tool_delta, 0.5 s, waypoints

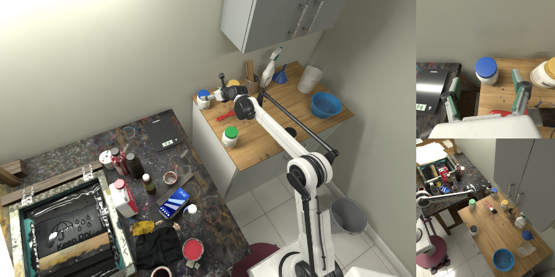R 82 947 912, -48 66 58, 77 0 63, 111. Base. Camera 1101, 6 84 54, 100 -7 0

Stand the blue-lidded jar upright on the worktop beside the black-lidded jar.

R502501579499501500500 B500500500
